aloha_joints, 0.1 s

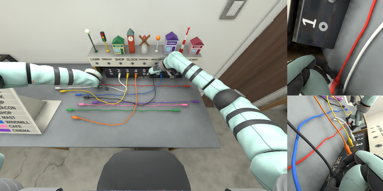R joints 67 32 -45 69 97 -68 -43, 637 -58 32, 36 0 -93, 0 100 0, 1, tips 16 29 89, 15 48 91, 6 38 53. L joints 92 62 -108 98 58 -69 93, 588 311 -1, 1 42 -91, -100 3 0, 8, tips 14 -24 90, 15 -54 91, 6 -37 62. Torso joints 195. Base. Head 0 46. Camera 166 1 502, 55 0 -83, 0 -100 0
[1.613, 1.087, -1.884, 1.711, 1.009, -1.204, 1.620, 0.10, 0.014, -0.024, 0.090, 0.015, -0.054, 0.091, 0.006, -0.037, 0.062, 1.177, 0.561, -0.780, 1.202, 1.695, -1.183, -0.753, 0.01, 0.016, 0.029, 0.089, 0.015, 0.048, 0.091, 0.006, 0.038, 0.053, 0.195, 0.000, 0.000, 0.000, 0.003, 0.798]

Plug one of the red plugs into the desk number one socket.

[1.610, 1.083, -1.885, 1.704, 1.007, -1.200, 1.619, 0.12, 0.014, -0.024, 0.090, 0.015, -0.054, 0.092, 0.006, -0.037, 0.063, 1.183, 0.557, -0.777, 1.185, 1.700, -1.185, -0.762, 0.00, 0.016, 0.043, 0.083, 0.019, 0.032, 0.080, 0.006, 0.038, 0.053, 0.195, 0.000, 0.000, 0.000, 0.005, 0.796]
